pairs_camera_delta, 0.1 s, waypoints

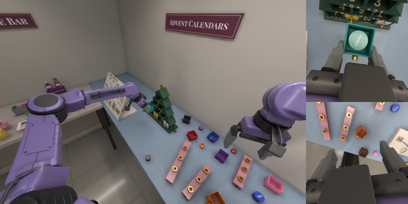R 311 159 380, 0 78 63, 93 23 -29, 94. L -50 41 769, 37 52 77, 59 50 -63, 53. Base. Camera 1569, 0 -78 -62

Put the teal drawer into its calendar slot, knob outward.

R: position x=+0 y=+0 z=+0 rotation rx=+0.0 ry=+0.4 rz=+0.3 | L: position x=+18 y=-15 z=+43 rotation rx=+0.4 ry=-0.5 rz=-1.0 grip=-2 | base forward=+0 left=+0 turn_left=+0.0
